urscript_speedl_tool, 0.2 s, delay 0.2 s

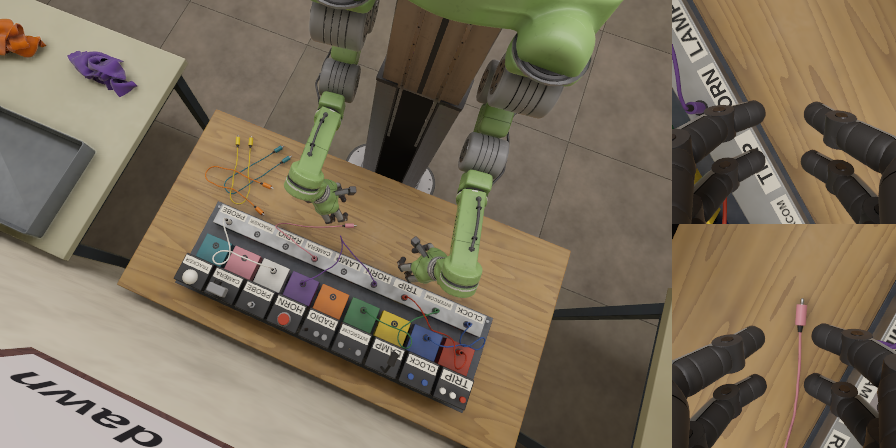R 4 1079 326, 31 95 4, 9 1 -100, 29, tips 18 -19 147, 18 26 148, -18 21 146, -18 -20 147. L 212 1066 167, -21 94 28, 80 0 60, 24, tips 18 20 147, 18 -20 146, -18 -20 146, -18 20 147. Base. Camera 1237, 0 97 25, 100 0 0

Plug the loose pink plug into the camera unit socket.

speedl(in_tool([-0.095, -0.029, -0.027, 0.02, -0.60, -0.04]), a=5) # right
rq_move(207) # right
set_thumb([0.000, 0.000, 0.000]) # right
set_index([0.000, 0.006, -0.002]) # right
set_middle([0.000, 0.000, 0.000]) # right
set_ring([0.000, 0.000, 0.000]) # right
speedl(in_tool([-0.001, -0.004, 0.001, 0.00, 0.00, 0.00]), a=5) # left
rq_move(207) # left
set_thumb([0.000, 0.000, 0.000]) # left
set_index([0.000, 0.000, 0.000]) # left
set_middle([0.000, 0.000, 0.000]) # left
set_ring([0.000, 0.000, 0.000]) # left
set_base([-0.002, -0.002, 0.00])
